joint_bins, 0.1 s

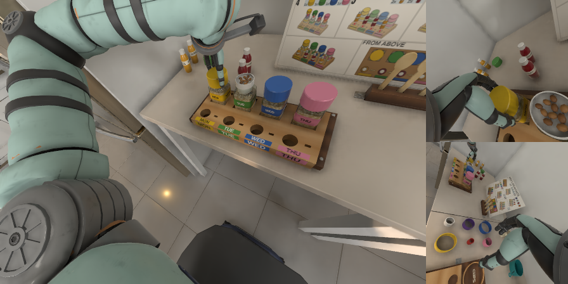R joints 127 101 -68 58 -108 133 85, 505 -504 1091, 0 0 -100, 68 74 0, 64, tips 12 1 105, 18 78 105, 4 78 105. L joints 122 82 -82 121 123 -130 157, 544 266 911, 0 0 -100, -66 -75 0, 64, tips 13 -1 104, 18 -77 105, 3 -77 105. Torso joints 80. Base. Head 33 40. Camera 253 45 1150, 35 42 -84, 51 -84 -20

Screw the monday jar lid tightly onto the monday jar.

128 128 128 128 128 128 128 203 128 128 128 128 128 128 128 128 128 128 128 128 128 128 128 128 189 128 124 128 128 131 128 128 131 128 128 128 128 128 128 128
